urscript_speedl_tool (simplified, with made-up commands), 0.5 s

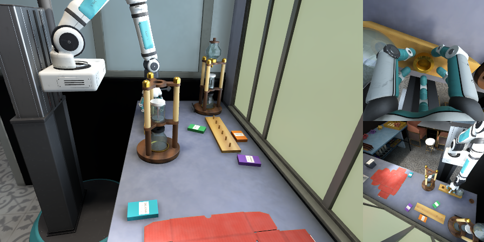R -145 462 1080, -1 100 0, -47 0 -88, 66, tips 0 -41 147, 39 -13 147, 24 33 146, -24 33 147, -39 -13 147. Base. Camera 531, 2 43 90, 100 -4 0

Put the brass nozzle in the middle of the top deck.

speedl(in_tool([-0.001, -0.001, 0.013, 0.01, 0.01, 0.00]), a=5)
rq_move(149)
set_thumb([0.000, 0.000, 0.000])
set_index([-0.002, 0.002, 0.000])
set_middle([0.000, 0.000, 0.000])
set_ring([0.001, -0.002, 0.000])
set_little([0.002, 0.001, 0.000])
set_base([0.000, 0.000, 0.000])
